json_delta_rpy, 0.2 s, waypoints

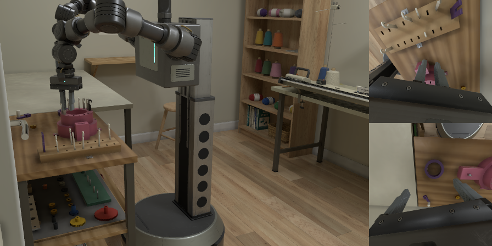R 458 -328 220, 0 0 -100, -24 97 0, 110. L 540 160 161, 1 0 -100, 83 -56 1, 20. Base. Camera 807 1631 531, -45 -85 -29, -88 47 2

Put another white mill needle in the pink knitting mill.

{"right": {"position": {"x": -0.3, "y": -0.3, "z": -0.2}}, "left": {"position": {"x": 3.7, "y": 61.8, "z": -10.6}, "rotation": {"roll": 0.4, "pitch": 0.3, "yaw": 16.2}}, "base": {"forward": 0.2, "left": 0.0, "turn_left": 0.0}}
